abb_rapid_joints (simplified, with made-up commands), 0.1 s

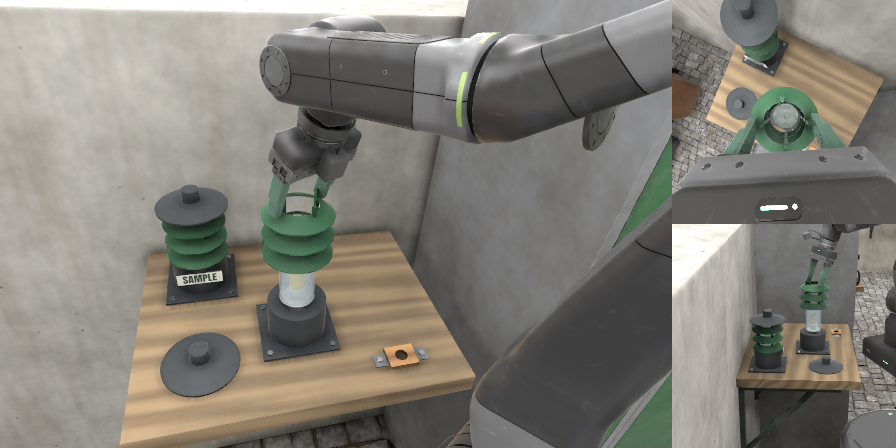R joints -5 2 96 0 63 1, 454 -31 270, 33 3 -94, 7 -100 0, 76. Torso joints 348. Camera 19 290 596, 61 -56 -56, -64 -77 6
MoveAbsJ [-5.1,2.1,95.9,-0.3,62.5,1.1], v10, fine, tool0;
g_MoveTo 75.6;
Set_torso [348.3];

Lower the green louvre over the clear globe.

MoveAbsJ [-5.1,3.7,100.0,-0.3,56.9,1.2], v200, fine, tool0;
g_MoveTo 70.6;
